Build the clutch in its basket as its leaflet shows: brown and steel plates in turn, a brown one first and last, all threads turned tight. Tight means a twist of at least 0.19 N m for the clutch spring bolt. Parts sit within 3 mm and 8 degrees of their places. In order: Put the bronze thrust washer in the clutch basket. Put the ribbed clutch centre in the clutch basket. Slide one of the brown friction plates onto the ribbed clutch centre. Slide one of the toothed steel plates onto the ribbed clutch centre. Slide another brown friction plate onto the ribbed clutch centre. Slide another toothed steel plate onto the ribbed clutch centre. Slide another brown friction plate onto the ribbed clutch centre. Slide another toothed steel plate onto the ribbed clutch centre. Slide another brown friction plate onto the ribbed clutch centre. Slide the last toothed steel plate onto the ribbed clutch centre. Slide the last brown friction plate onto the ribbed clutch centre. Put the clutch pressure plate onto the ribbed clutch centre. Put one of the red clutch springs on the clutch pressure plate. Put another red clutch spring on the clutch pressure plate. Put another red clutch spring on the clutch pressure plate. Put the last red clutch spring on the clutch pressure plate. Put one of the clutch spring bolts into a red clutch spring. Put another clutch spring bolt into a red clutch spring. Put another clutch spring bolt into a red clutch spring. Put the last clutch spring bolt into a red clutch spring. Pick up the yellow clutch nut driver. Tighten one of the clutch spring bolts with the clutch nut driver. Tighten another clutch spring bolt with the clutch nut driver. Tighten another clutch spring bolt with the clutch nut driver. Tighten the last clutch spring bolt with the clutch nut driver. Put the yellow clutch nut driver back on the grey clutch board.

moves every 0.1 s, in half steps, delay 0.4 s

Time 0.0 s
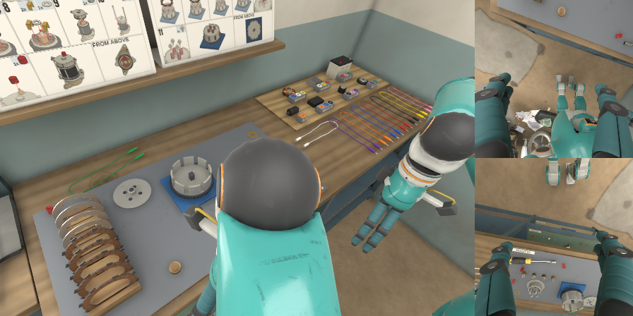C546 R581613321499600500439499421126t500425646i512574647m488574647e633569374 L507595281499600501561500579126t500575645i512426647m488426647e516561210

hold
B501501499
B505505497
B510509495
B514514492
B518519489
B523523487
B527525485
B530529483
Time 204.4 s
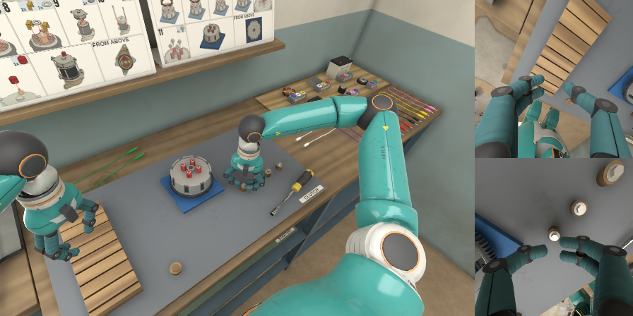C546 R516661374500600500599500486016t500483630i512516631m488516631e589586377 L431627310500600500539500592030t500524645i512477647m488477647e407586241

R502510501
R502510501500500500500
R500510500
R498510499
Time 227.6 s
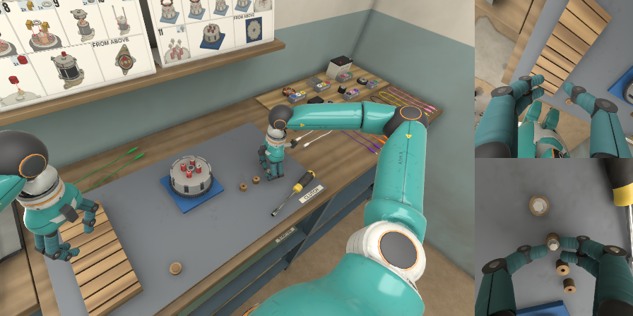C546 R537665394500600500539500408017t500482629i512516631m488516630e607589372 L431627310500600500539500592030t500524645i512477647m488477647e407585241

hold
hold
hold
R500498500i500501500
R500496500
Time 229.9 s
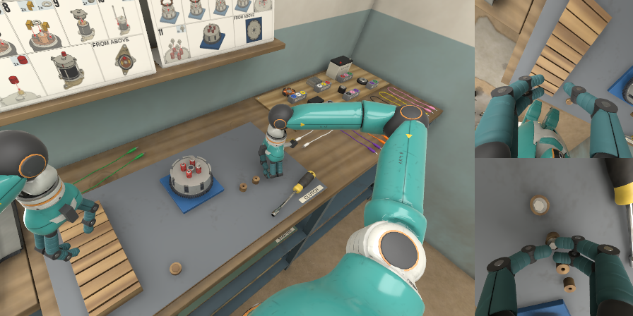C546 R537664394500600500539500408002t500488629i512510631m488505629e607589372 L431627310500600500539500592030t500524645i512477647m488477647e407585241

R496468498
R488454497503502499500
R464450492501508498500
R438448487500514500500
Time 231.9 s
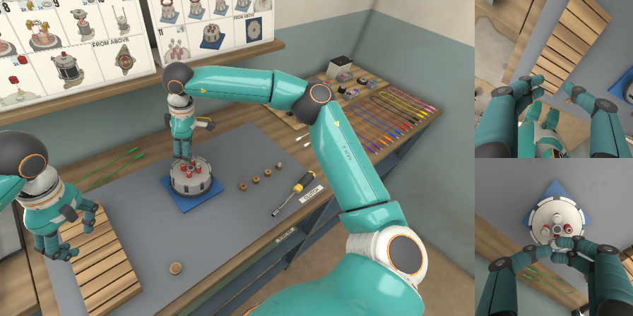C546 R471633378501600500491500400000t500489630i512510632m488502628e546577369 L431627310500600500539500592030t500524645i512477647m488477647e407585241

hold
R500500500
hold
hold
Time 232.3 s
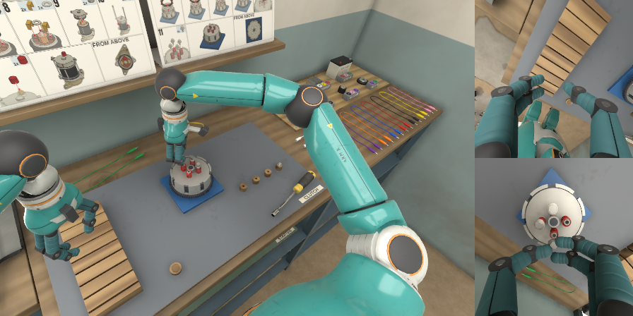C546 R468636377500600500490500401000t500489630i512510632m488502628e542579367 L431627310500600500539500592030t500524645i512477647m488477647e407585241

hold
R500502500
R501506498
R503510499
R503512499
R501510498
R501508498
R500506500
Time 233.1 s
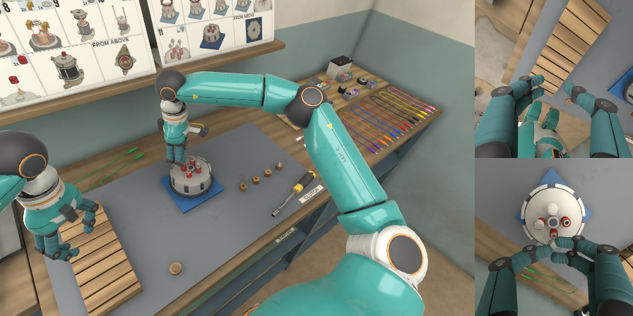C546 R468637377500600500490500401000t500489630i512510632m488502628e542579367 L431627310500600500539500592030t500524645i512477647m488477647e407585241

R499508502
R499508502
R499508502
R500508500
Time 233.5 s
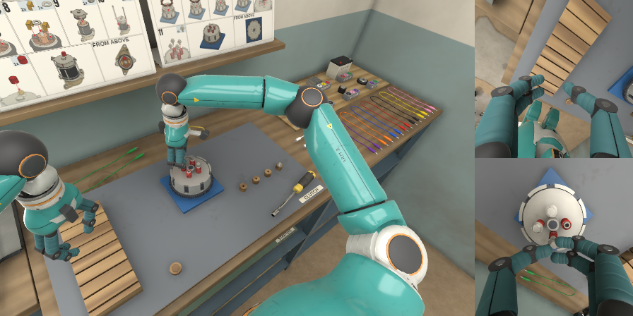C546 R469639377500600500490500401000t500489630i512510632m488502628e543579368 L431627310500600500539500592030t500524645i512477647m488477647e407585241

R500510500
R500510500
R500506500
R500500500
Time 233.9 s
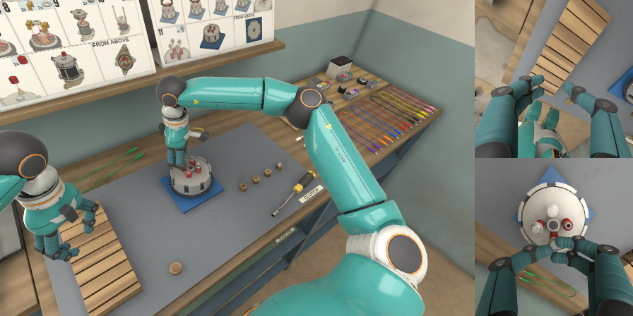C546 R468641377500600500490500401000t500489630i512510632m488502628e542580368 L431627310500600500539500592030t500524645i512477647m488477647e407585241

hold
hold
Rt500506498i500489494m500499500
hold
hold
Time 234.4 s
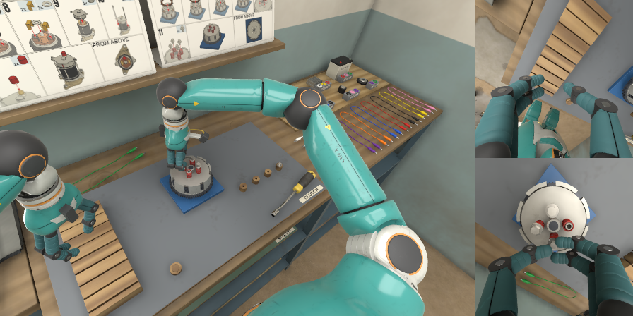C546 R468642377500600500490500401000t500489630i512510632m488502628e542581368 L431627310500600500539500592030t500524645i512477647m488477647e407585241

Rt500504498i500493496
Rt500500499i500499499
Rt500498500i500501500m500502500
Rt500497500i500503500m500503500
Rt500496500i500504500m500505500
Rt500494500i500506500m500510501
Rt500496499i500504499m500510501
Rm500508502
Rm500505502
hold
R500494500
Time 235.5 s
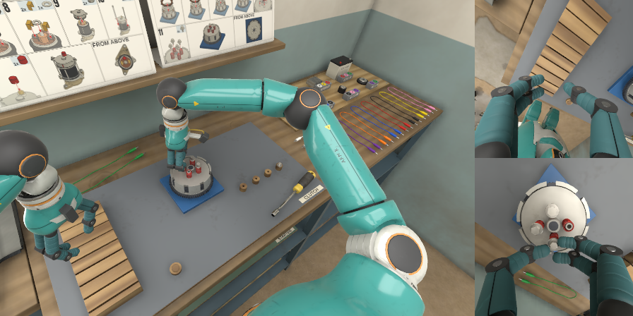C546 R468642377500600500490500401009t500485630i512514632m488507628e542581368 L431627310500600500539500592030t500524645i512477647m488477647e407585241

R500480500m500501500
R505468502500498500500
R520464505500490500500
R543468513500478500500
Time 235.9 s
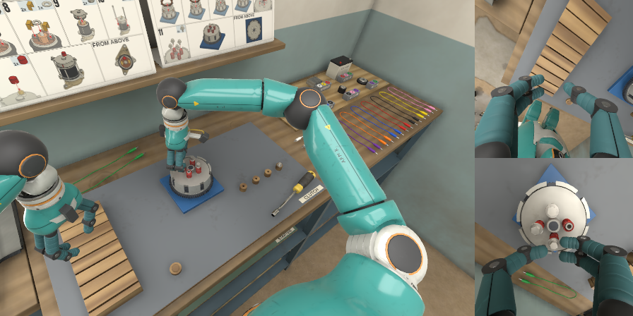C546 R468642377500600500490500401016t500483629i512516631m488515630e542581368 L431627310500600500539500592030t500524645i512477647m488477647e407585241

R570482521498464499500
R590496525498454499500
R599504528498450499500
R599512528500448500500
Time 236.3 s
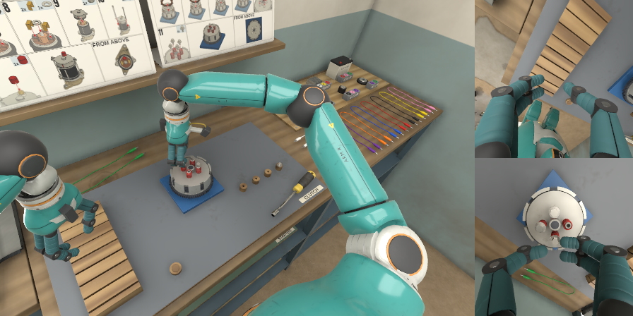C546 R470636378500600500493500400017t500483629i512516631m488516631e544578368 L431627310500600500539500592030t500524645i512477647m488477647e407585241

R598522527500446500500
R596530526498446499500e591514508
R595534528498448499500
R595536528498448499500
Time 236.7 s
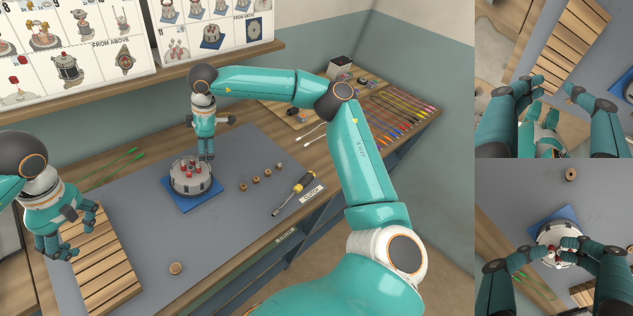C546 R488634383500600500524500403017t500483629i512516631m488516631e562578374 L431627310500600500539499592030t500524645i512477647m488477647e407585240

R593536527498448499500
R594534525500448500500
R594534525500448500500
R594534525500446500500
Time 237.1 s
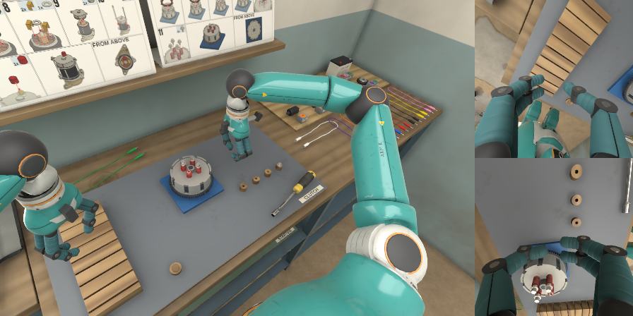C546 R509640389500600500560500420017t500483629i512516631m488516631e583581376 L431627310500600500539499592030t500524645i512477647m488477647e407585240

R593534527500448500500
R585536525498452499500
R564540518498464499500
R539540511501476498500
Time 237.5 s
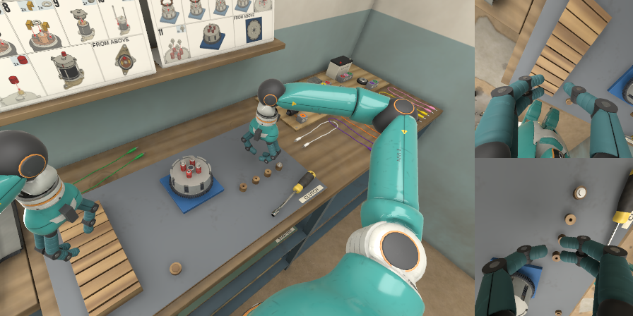C546 R530647395500600500586500449017t500483629i512516631m488516631e601587373 L431627310500600500539499592030t500524645i512477647m488477647e407585240

R518532504
R504520502500498500500
hold
R500502500
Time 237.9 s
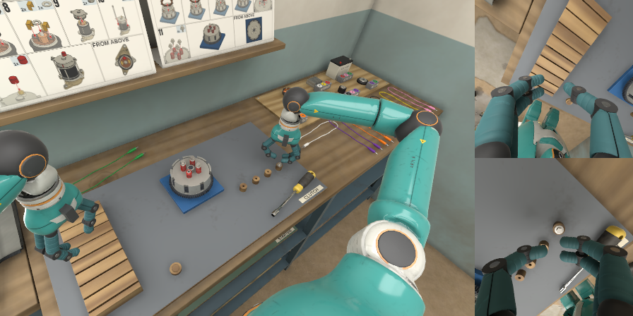C546 R547655400500600500598500481017t500483629i512516631m488516631e615590368 L431627310500600500539500592030t500524645i512477647m488477647e407585240

hold
hold
hold
R497502501
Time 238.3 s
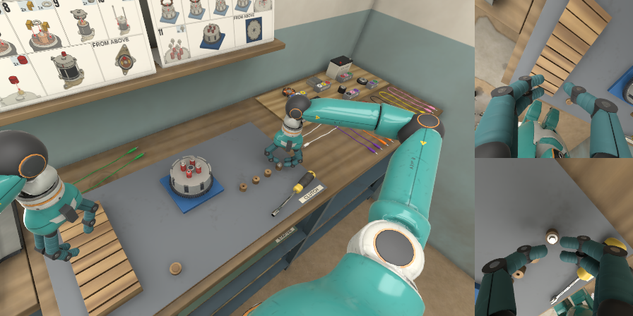C546 R550660401500600500599500486017t500483629i512516631m488516631e616591368 L431627310500600500539500592030t500524645i512477647m488477647e407585240

R497506501500498500500
R497508501500496500500
R499508502
R500510500
R500510500
R500510500
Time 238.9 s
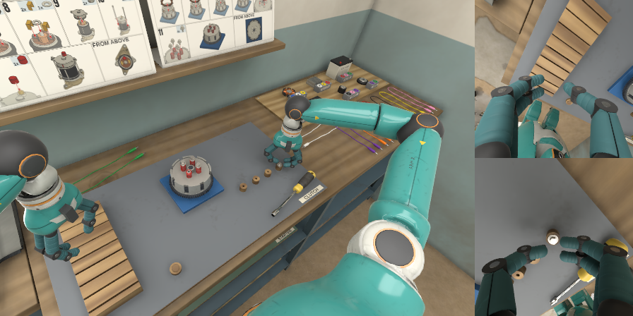C546 R549661401500600500599500487017t500483629i512516631m488516631e616591368 L431627310500600500539500592030t500524645i512477647m488477647e407585241

R500510500
R500512500
R500510500
R500510500
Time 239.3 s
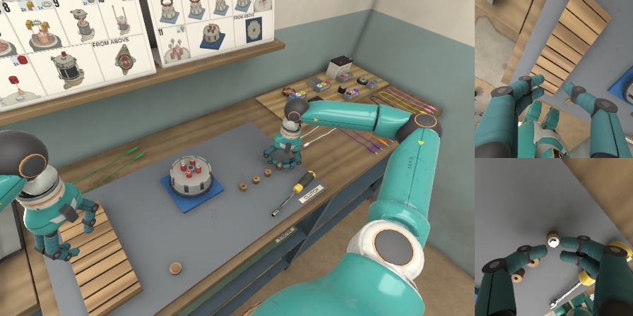C546 R549663401500600500599500488017t500483629i512516631m488516631e615592369 L431627310500600500539500592030t500524645i512477647m488477647e407585241

R500512500t500500501
R500498500i500499499
hold
hold
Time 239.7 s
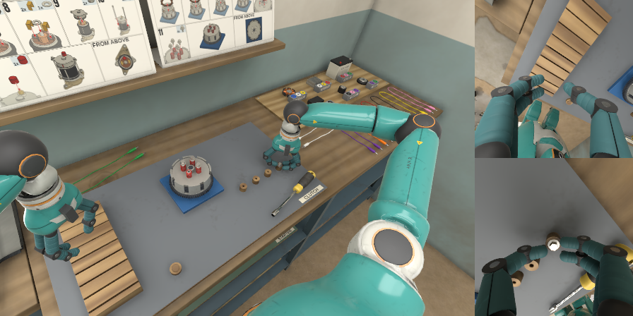C546 R549665401500600500599500488016t500483629i512517631m488516631e615592369 L431627310500600500539500592030t500524645i512477647m488477647e407585241

hold
hold
hold
R500498500i500498500
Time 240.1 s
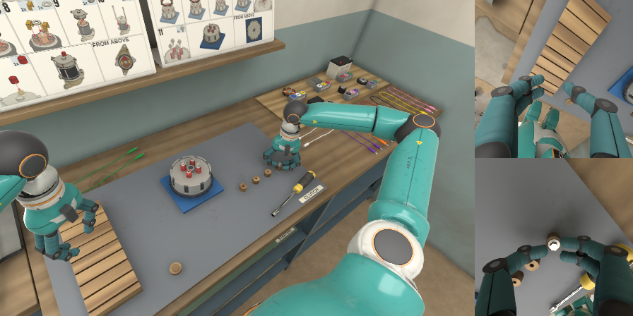C546 R549665401500600500599500488016t500483629i512517631m488516631e615592369 L431627310500600500539500592030t500524645i512477647m488477647e407585241

Rt500500501
R500496500
Ri500501500
Rt500500499i500501500
hold
Rt500505499i500495500m500496500
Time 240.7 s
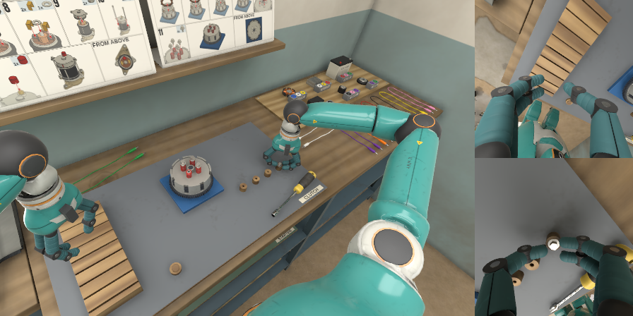C546 R549665401500600500599500488016t500483630i512515631m488516631e615592369 L431627310500600500539500592030t500524645i512477647m488477647e407585241

Rt500505500m500495500
Ri500495500m500495500
Rt500503500i500495500m500495500
Rt500503500i500495500m500495500
Rt500503500i500497500m500495500
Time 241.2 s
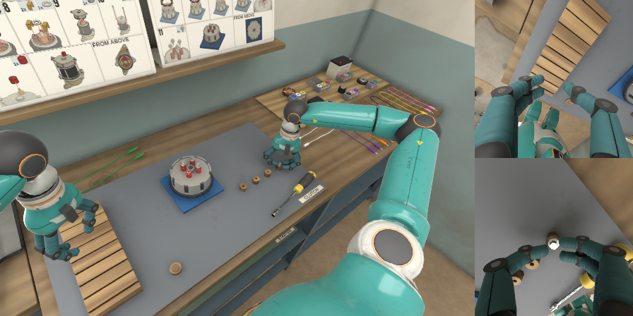C546 R549664401500600500599500488012t500485629i512514631m488514631e615592369 L431627310500600500539500592030t500524645i512477647m488477647e407585241

Rt500499500i500499499m500498500
Rt500502498i500497498m500499499
Rt500504497i500495497m500498498
Rt500506496i500494496m500497497
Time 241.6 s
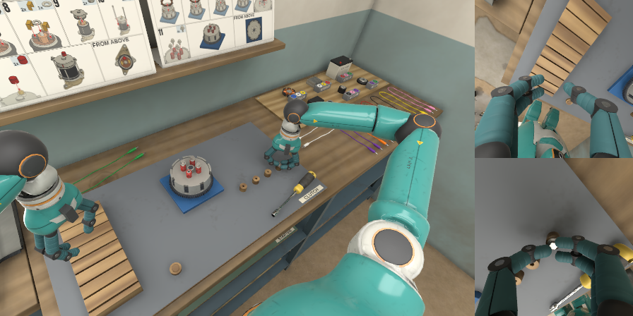C546 R549664401500600500599500488004t500488630i512510632m488508631e615592369 L431627310500600500539500592030t500524645i512477647m488477647e407585241

hold
Rt500507496i500493496m500498499
hold
R500494500
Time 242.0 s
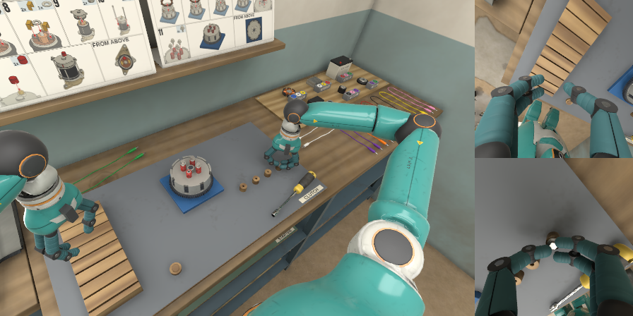C546 R549664401500600500599500488002t500488629i512510631m488506629e615592369 L431627310500600500539500592030t500524645i512477647m488477647e407585241

R500486500i500492496
R498472499
R491460496
R468454488
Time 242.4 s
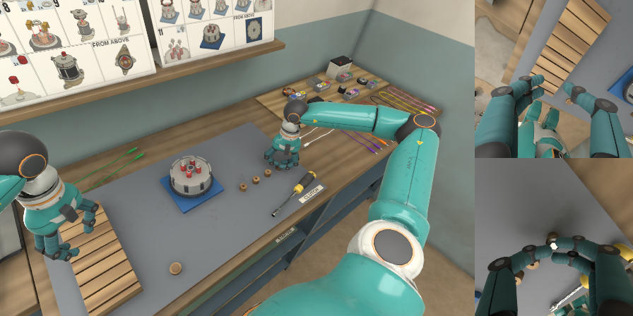C546 R549664401500600500599500488001t500489629i512510631m488503628e615592369 L431627310500600500539500592030t500524645i512477647m488477647e407585241

R443454476
R423458467
R414462463
R407462462e428484524
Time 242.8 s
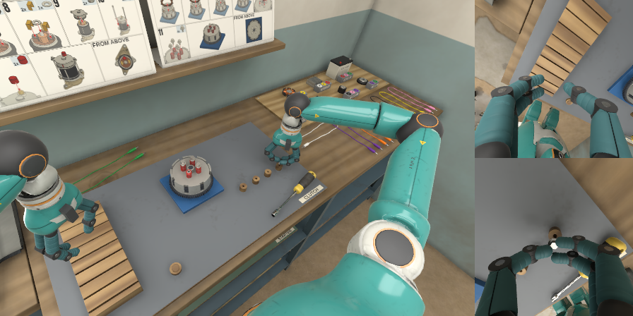C546 R548658401500600500599500488000t500489629i512511632m488503628e615591368 L431627310500600500539500592030t500524645i512477647m488477647e407585241

R407464462500498500500e426478519
R408464460
R408462460
R407462462
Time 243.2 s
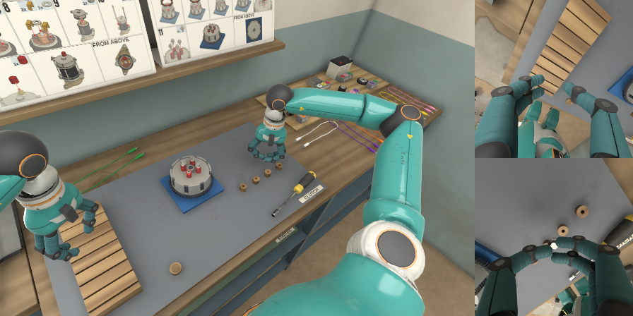C546 R531648393500600500599500488000t500489629i512511632m488503628e605589373 L431627310500600500539500592030t500524645i512477647m488477647e407585241

R409464463
R407466462e410480494
R408472460e408480489
R406482460e408486485
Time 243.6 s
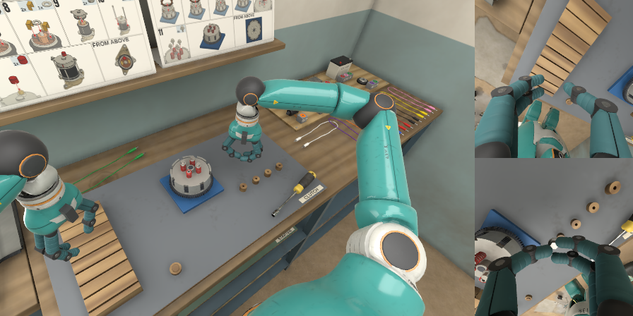C546 R511640384500600500599500489000t500489629i512511632m488503628e587585377 L431627310500600500539500592030t500524645i512477647m488477647e407585241

R405492461502498501500
R422506469t500505497i500491495
R441512475
R469516486
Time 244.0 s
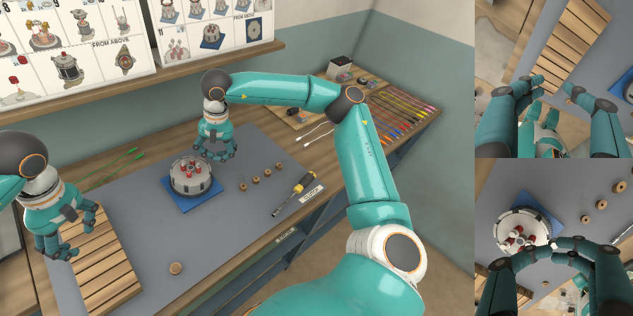C546 R490633376500600500599499489000t500489629i512511632m488503628e567581376 L431626310500600500539500592030t500524645i512477647m488477647e407585241

R491516496499500502500
hold
R502504501
hold
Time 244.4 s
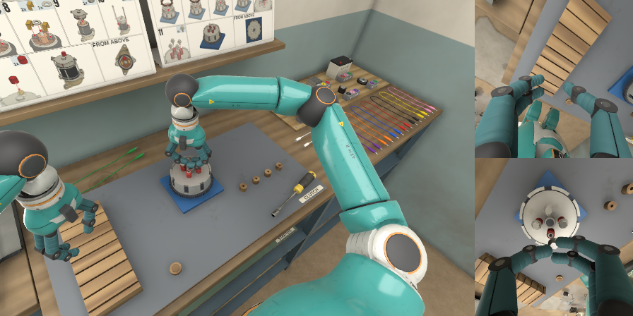C546 R475635369501600500599499490000t500489629i512510631m488503628e550581372 L431627310500600500539500592030t500524645i512477647m488477647e407585241

hold
hold
hold
hold
R500502500
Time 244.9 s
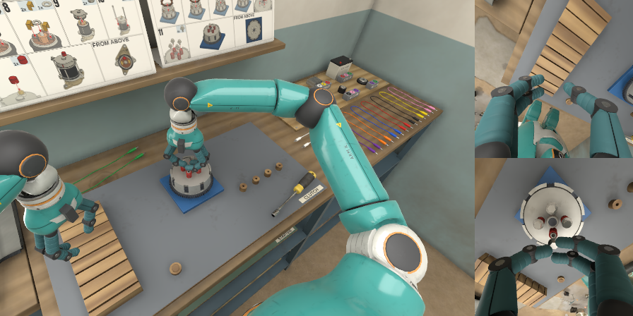C546 R475636369500600500599500490000t500489629i512510631m488503628e549582372 L431627310500600500539500592030t500524645i512477647m488477647e407585241

R500506500
R499510502
R499510502
R500510500
R500508500
R500506500
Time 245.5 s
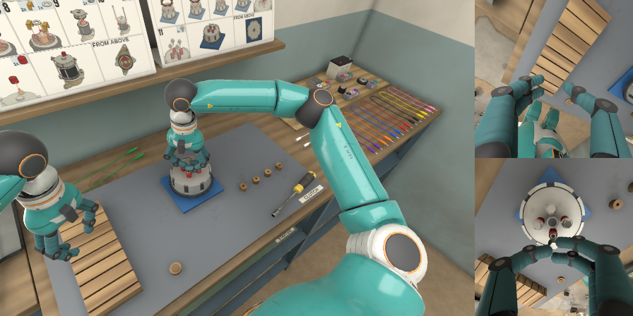C546 R475637369500600500599500490000t500489629i512510631m488503628e549583372 L431627310500600500539500592030t500524645i512477647m488477647e407585240

R499506502
R499508502
R499510502
R502510501
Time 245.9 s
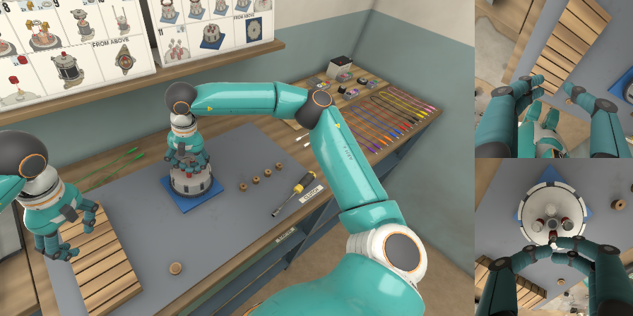C546 R475639369500600500599500490000t500489629i512510631m488503628e549584372 L431627310500600500539500592030t500524645i512477647m488477647e407585240

R502510501
R500508500
R500500500
hold
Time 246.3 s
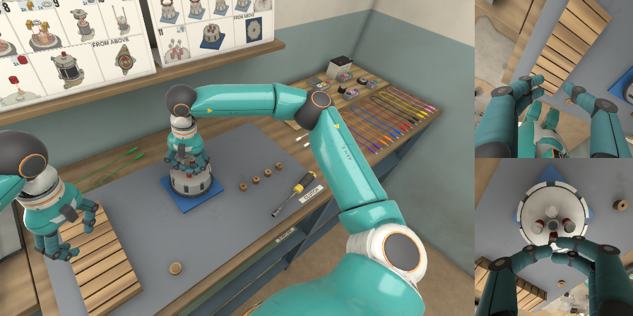C546 R474641370500600500599500490000t500489629i512510631m488503628e549585373 L431627310500600500539500592030t500524645i512477647m488477647e407585240

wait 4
Rt500504498i500493496
Rt500502499i500497499
Rt500499500i500501500m500501500
Rt500498500i500502500m500502500
Rt500496500i500504500m500504500
Rt500495500i500505500m500505500
Rm500509502
Rt500497500i500503499m500508502
Ri500501499m500507502
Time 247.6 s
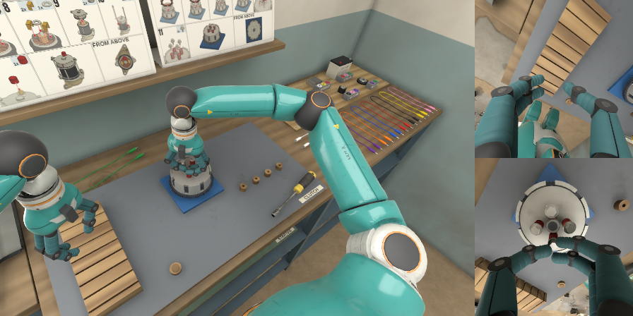C546 R475642369500600500599500490002t500488630i512511631m488504628e549585373 L431627310500600500539500592030t500524645i512477647m488477647e407585240

hold
R500498500m500502501
R500488500
R500478500
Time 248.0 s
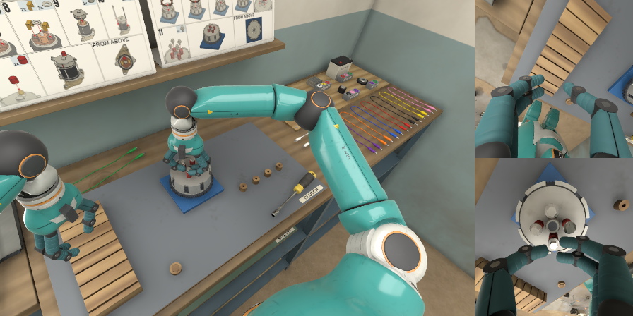C546 R475642369500600500599500490013t500483630i512516631m488512629e549585373 L431627310500600500539500592030t500524645i512477647m488477647e407585240

R500472500
R500472500
R500482500
R500494500
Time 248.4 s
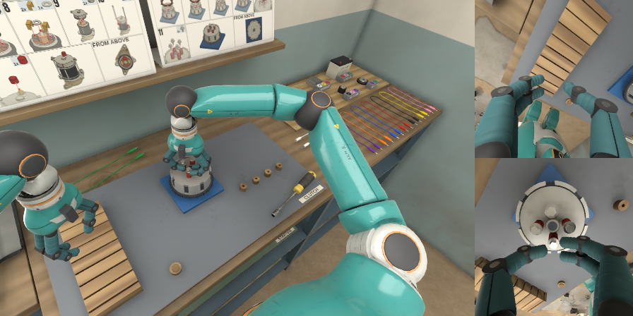C546 R475641369500600500599500490016t500482630i512516631m488515630e549585373 L431627310500600500539500592030t500524645i512477647m488477647e407585240

hold
hold
R500496500 L500496500
R500484500502500501500e499498502 L500484500e498504505
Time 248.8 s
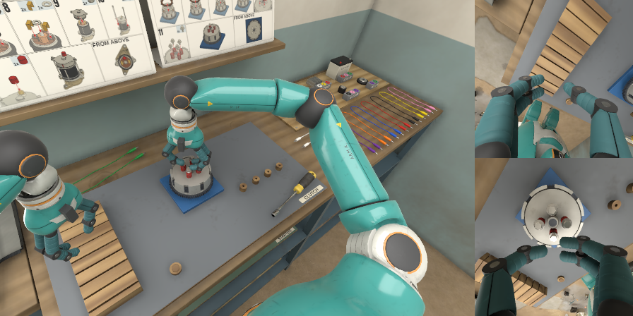C546 R475635370500600500599500489016t500482630i512516631m488516630e549582372 L431627310500600500539500592030t500524645i512477647m488477647e407585240

R500466500e500490500 L501466498502500501500e497498507
R500450500e499478497 L501452498e499488508
R501442498502500501500e498470495 L501444498e502476510
R501444498e500462491 L500444500501500503500e506466507
R500452500e500462489 L500452500e506464501
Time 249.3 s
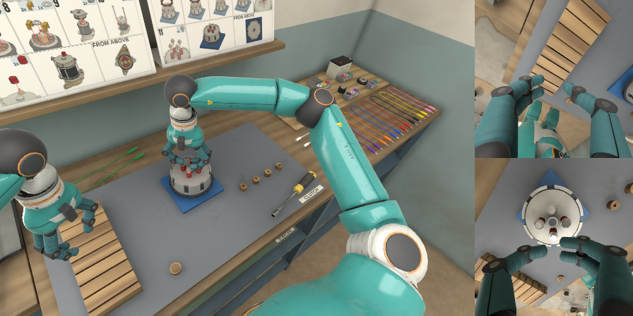C546 R475634370500600500599500490016t500482630i512516631m488516630e549582372 L431625310500600500539499592030t500524645i512477647m488477647e407586241

R500458500e500462489 L501456498e507464499
R500466500e501466487 L501466498e508468497
R500464500e501466487 L500464500e511466496
R500458500e501460483 L499460502e512462497
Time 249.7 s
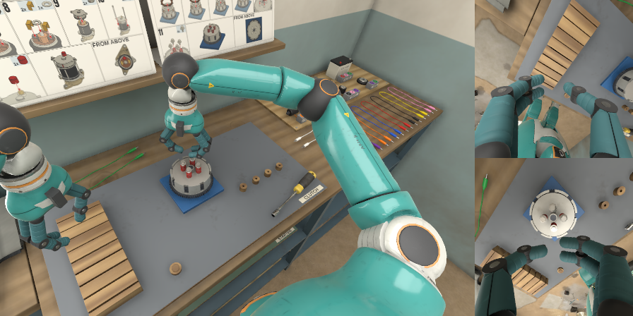C546 R475621369499600502599501490016t500482630i512516631m488516630e549576371 L431613310499600502539499592030t500524645i512477647m488477647e407581242

R500468500e499466482 L500466500e512466497
R500480500e498476481 L500478500499500497500e512476497
R497498501498500499500e495486482 L497496503497500497500e512486499
R498508504496500498500e496498489 L497508503e506498501
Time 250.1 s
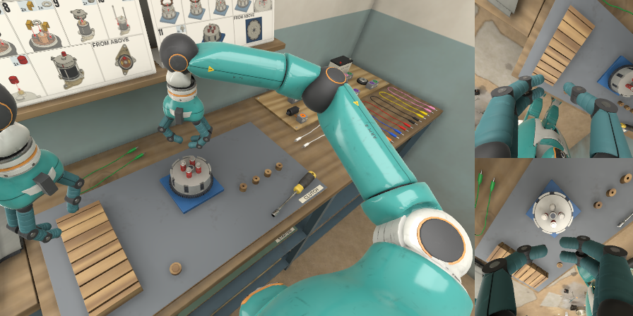C546 R475612369499600502599501490016t500482630i512516631m488516630e549567368 L431604310499600502539499592030t500524645i512477647m488477647e409573242

hold
hold
hold
R501494498
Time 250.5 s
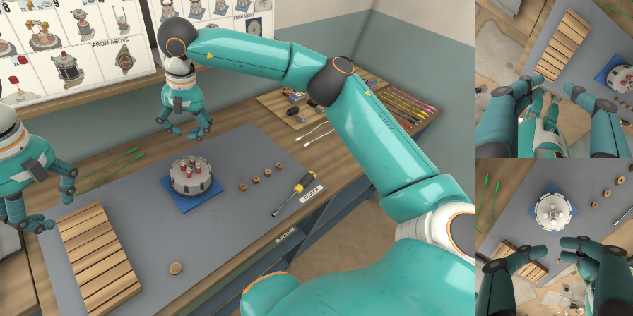C546 R475607369499600501599501490016t500482630i512516631m488516630e549561364 L431598310500600501539499592030t500524645i512477647m488477647e412567241

Rt500498502i500502502m500503502
Rt500486512i500514512m500515512
Rt500466518i500535518m500535518
Rt500455514i500547514m500547514
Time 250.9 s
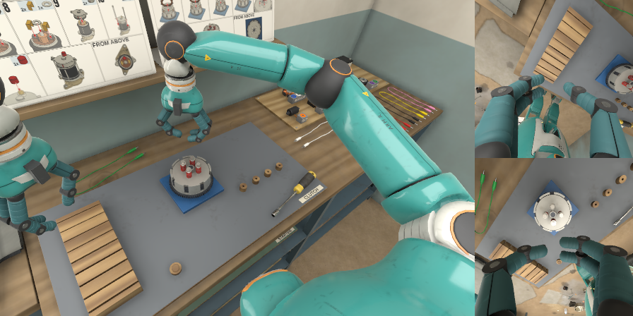C546 R475609370500600500599500490016t500482630i512516631m488516630e548563364 L430600310501600500539499592030t500524645i512477647m488477647e412568242

Rt500460505i500542504m500542504
Rt500475498
Rt500487497i500512497m500511497
hold
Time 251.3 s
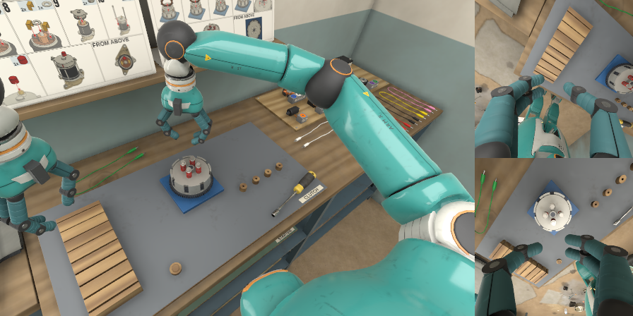C546 R475609370500600500599500490046t500468642i512531643m488531643e548562364 L430600310501600500539499592030t500524645i512477647m488477647e412568242

hold
R525508503500506500500t500508500i500492500m500492500
R553520509500510500500t500512500i500488500m500488500
R575528514500514500500t500511500i500489500m500488500
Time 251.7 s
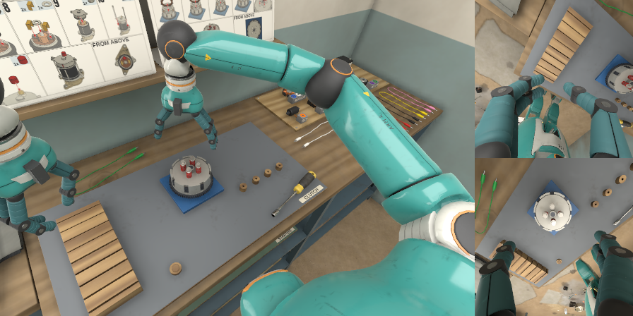C546 R475609370500600500599500490126t500427646i512572647m488572647e548562364 L431600310500600500539499592030t500524645i512477647m488477647e412568242

R585532517500518500500t500508499i500489499m500489499
R589534516500518500500t500507500i500489500m500489500
R590534515500518500500t500506500i500489500m500488500
R588532514500518500500t500506500i500488500m500487500
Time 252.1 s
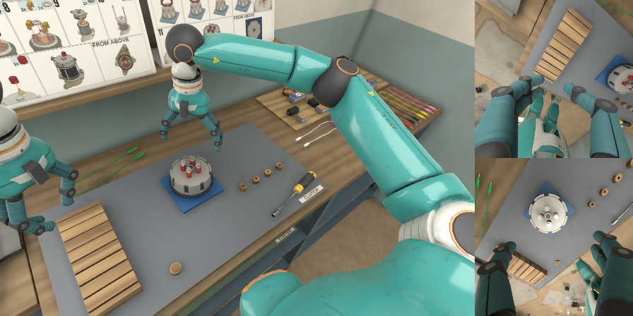C546 R480611370500600500599500486116t500433646i512566647m488566647e554563366 L430600310501600501539499592030t500524645i512477647m488477647e412568242

R587532516498518499500t500507500i500488500m500488500
R587534516498518499500t500508500i500488500m500488500
R587534516501518498500t500509500i500488500m500488500
R587534516501516498500t500509499i500489500m500495500
